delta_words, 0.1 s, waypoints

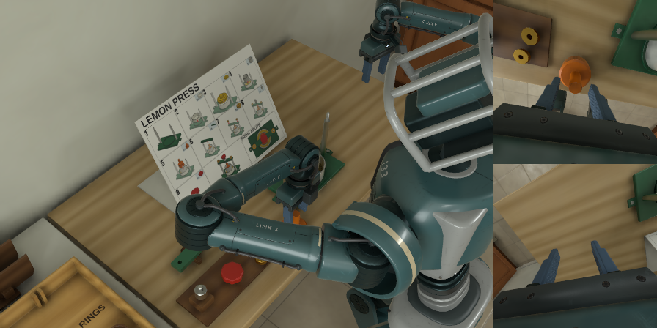R 368 989 1281, 0 100 0, -78 0 -63, 55. L 127 1080 850, 1 100 0, 65 0 76, 50. Base. Camera 2033, 1 73 68, 100 -1 0

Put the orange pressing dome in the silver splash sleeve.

R left 1 up 1 L down 9 near 1 cw 1 B501501500
